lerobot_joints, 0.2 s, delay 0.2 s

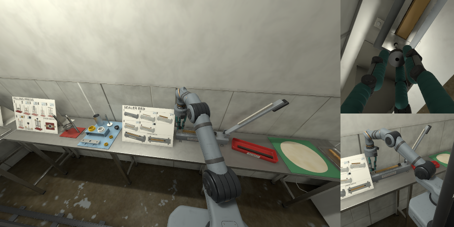R joints -5 -15 54 51 -26 89 -167, 672 186 122, 0 0 -100, -31 -95 0, 29. Torso joints 730. Camera 26 180 775, 77 10 -63, 13 -99 0
{"j1.pos": -5.5, "j2.pos": -15.2, "j3.pos": 54.4, "j4.pos": 51.2, "j5.pos": -26.3, "j6.pos": 88.9, "j7.pos": -167.2, "grip.pos": 23, "t1.pos": 729.7}

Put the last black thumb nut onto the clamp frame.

{"j1.pos": -5.7, "j2.pos": -14.9, "j3.pos": 55.2, "j4.pos": 50.3, "j5.pos": -26.3, "j6.pos": 88.8, "j7.pos": -168.0, "grip.pos": 17, "t1.pos": 729.7}
